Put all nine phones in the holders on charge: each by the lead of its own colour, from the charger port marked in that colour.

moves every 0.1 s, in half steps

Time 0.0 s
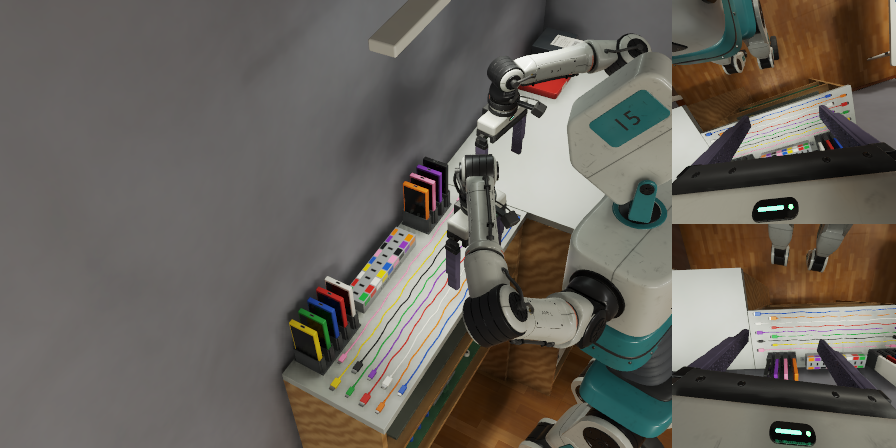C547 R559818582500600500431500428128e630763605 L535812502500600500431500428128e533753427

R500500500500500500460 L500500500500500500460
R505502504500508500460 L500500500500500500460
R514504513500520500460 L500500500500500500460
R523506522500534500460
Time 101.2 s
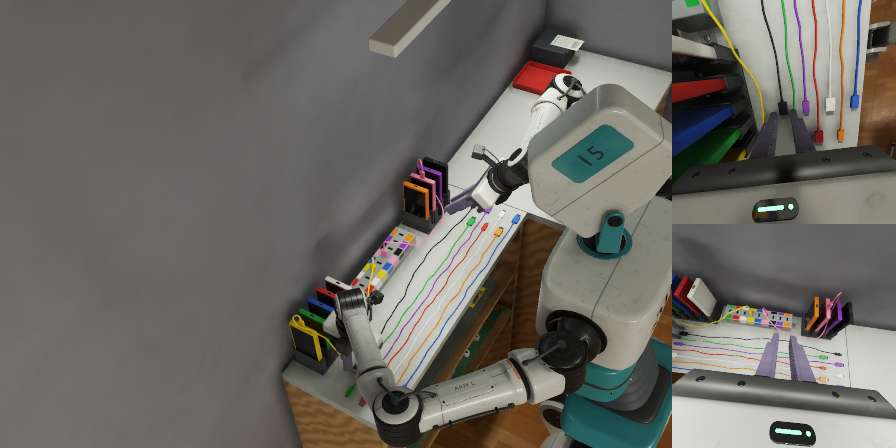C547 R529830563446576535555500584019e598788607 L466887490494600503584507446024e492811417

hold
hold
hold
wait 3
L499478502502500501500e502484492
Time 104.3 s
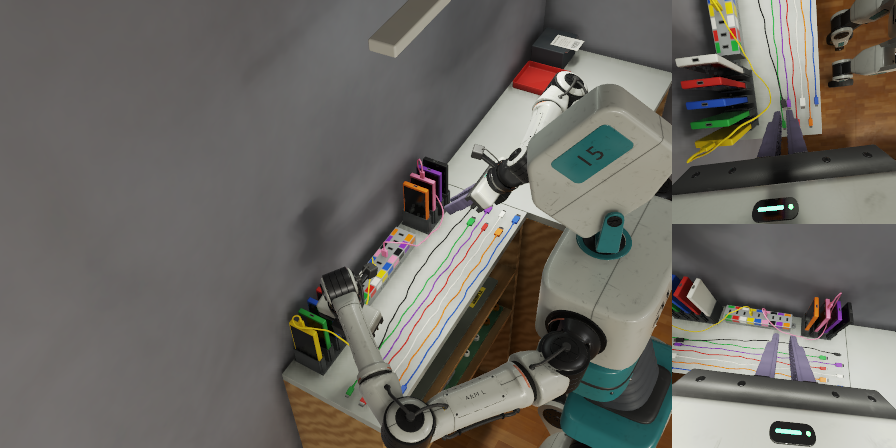C547 R529830564446576535555500584019e599786607 L472857486506599513586501450021e495802407

L487598500470496512500
L491592500480498510500
L496572500490498507500
L500548500
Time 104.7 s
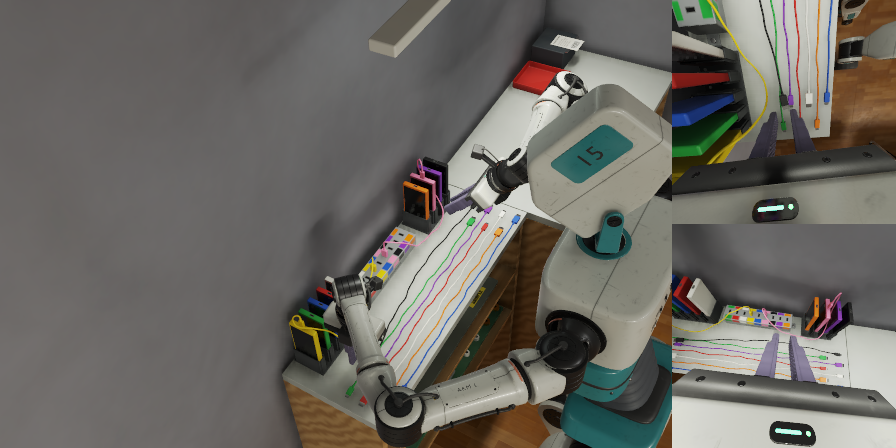C547 R529830564446577535555500584019e599787607 L470875486500600500587500452024e492807414

L500522500
hold
L500500500
hold
hold
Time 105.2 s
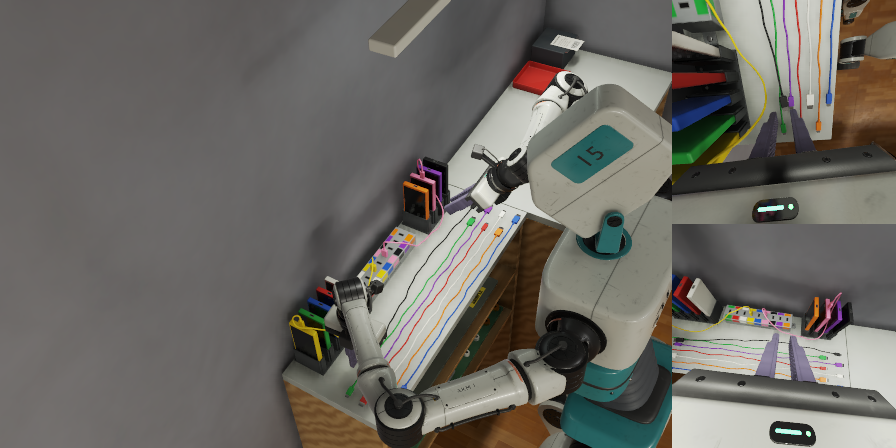C547 R529830564446577535555500584019e599787607 L471877486500600500587500451024e492808414

L496518489
L491536481e504502486
L491540481e504508491
L494534489500498500500e502512496
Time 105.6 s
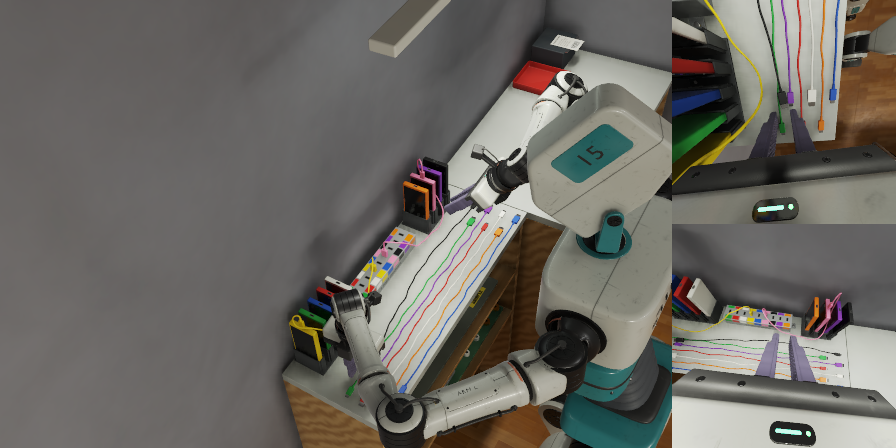C547 R529829564446576535555500584019e599786607 L469883483500600500588500452024e493809412

L501530498e501510498
L503524504
L506512511
L508504515
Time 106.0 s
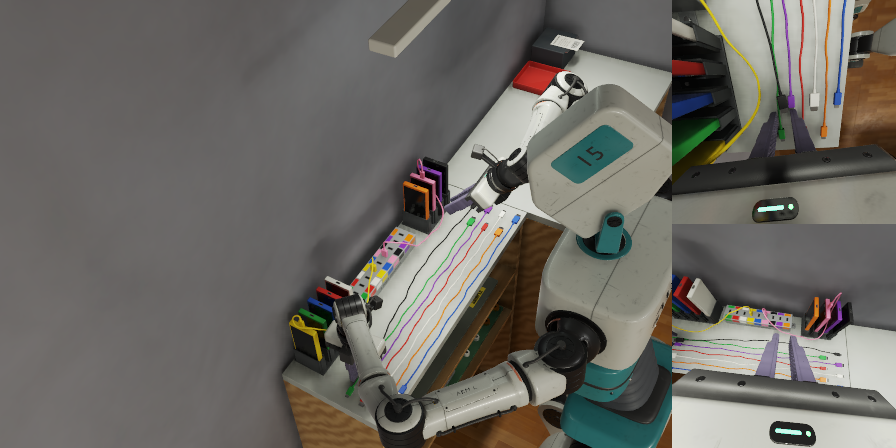C547 R529830564446576535555500584019e599787607 L470887484500600500588500452024e493811413

L510500516
L510502516
hold
hold
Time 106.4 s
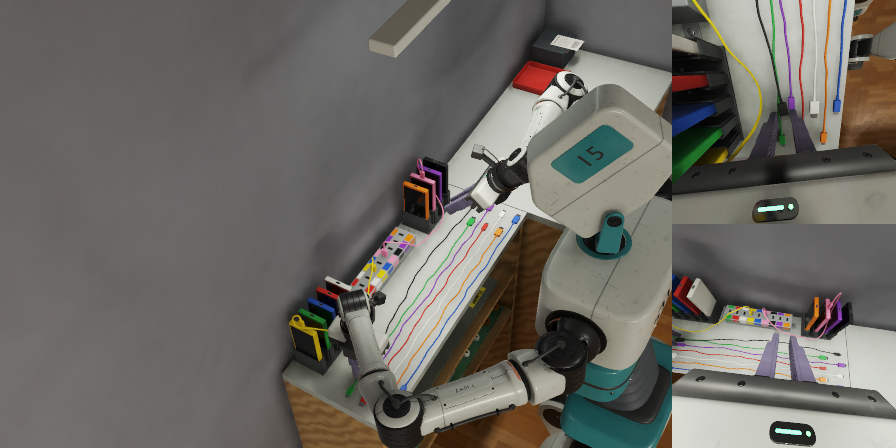C547 R529830564446576535555500584019e599787607 L471887486500600500588500452024e492811415

L502502501500500500476
hold
hold
hold
hold
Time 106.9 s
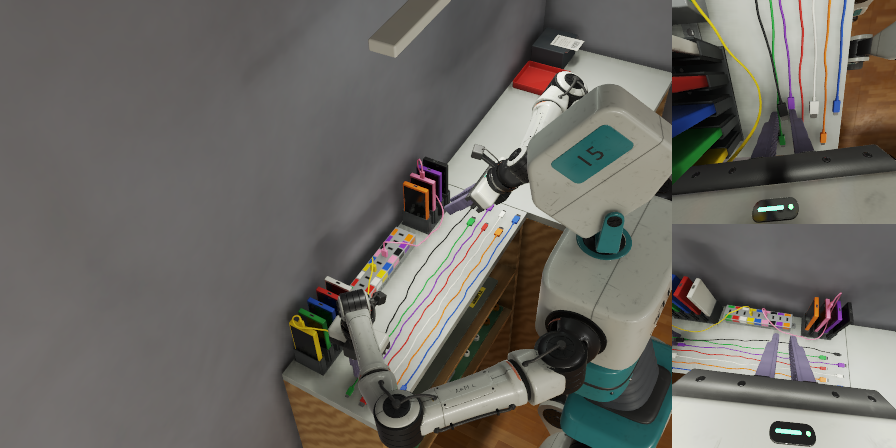C547 R529830564446577535555500584019e599787607 L472887486500600500588500452021e492811415

hold
hold
hold
L500472500
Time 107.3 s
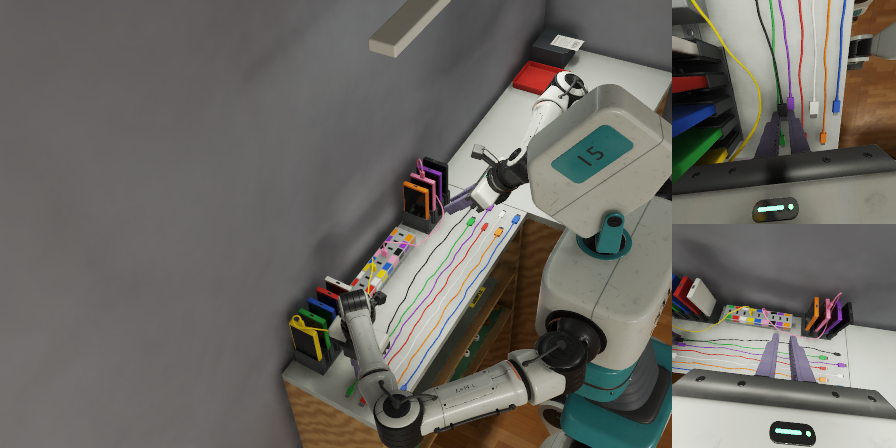C547 R529830564446576535555500584019e599787607 L472887486500600500588500452015e492811415

L502440501503500499500
L514412498512500492500
L529398496524502487500
L538396500533502480500
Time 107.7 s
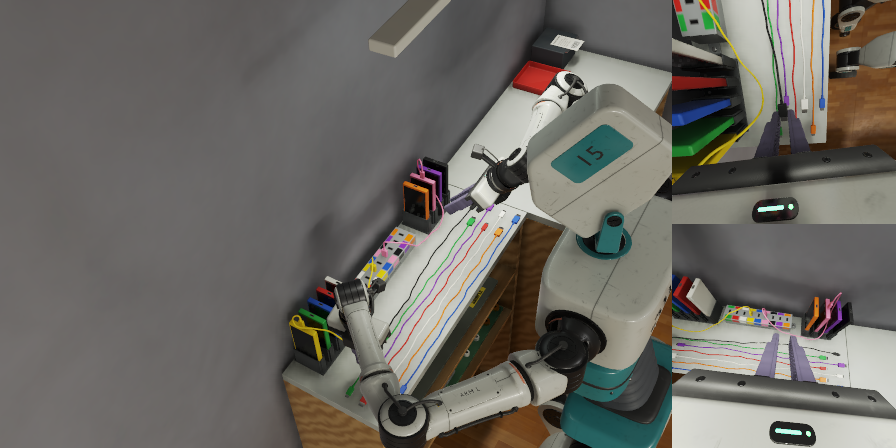C547 R529830564446577535555500584019e599787607 L475870486505599509588500452015e495806408

L543406511539502474500
L544432529544502472500
L543456544546502473500
L544472553547504471500
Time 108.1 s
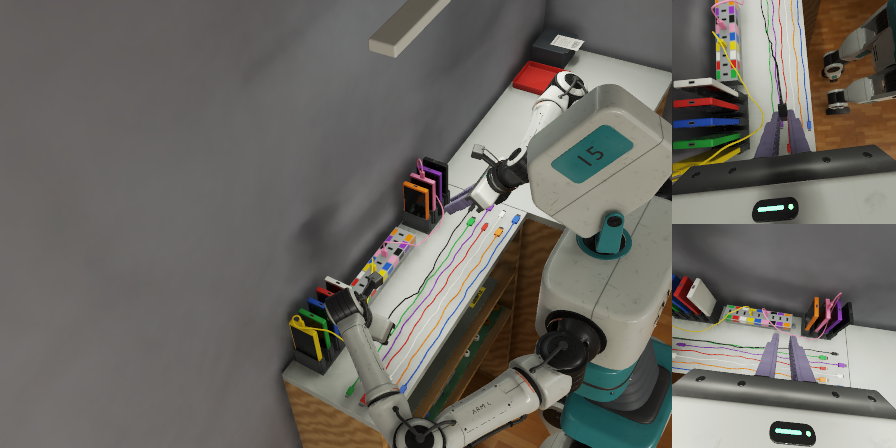C547 R529830564446577535555500584019e599787607 L483855490521591535587499451015e500807398

L543476555547504471500e514512475
L540478556548502472500e514514480
R500500496500500500506 L541476554548500474500
R492496474e479480484 L543478555547502471500
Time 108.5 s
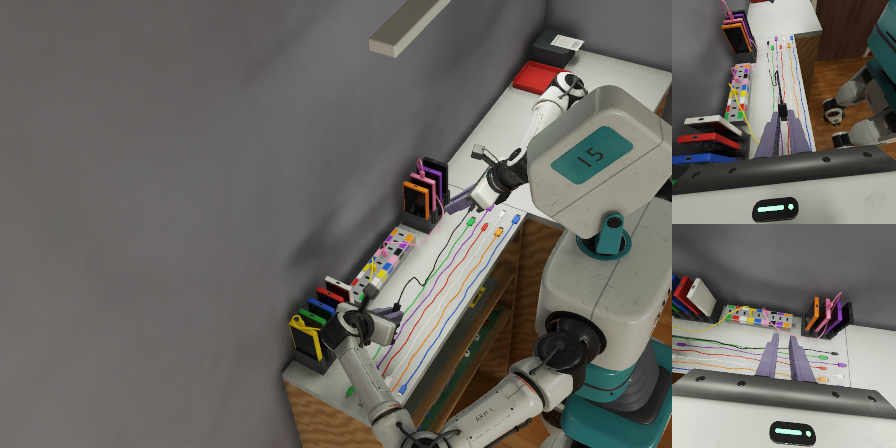C547 R529830563446577535555500584019e599787606 L494849504541564565585498448015e502810394

R484494449e460456464 L541478554548502472500
R475494420e437448440 L539478553548502472500
R470492402e432440420 L540476552546502473500
R468490394e432446409 L538478551543502474500
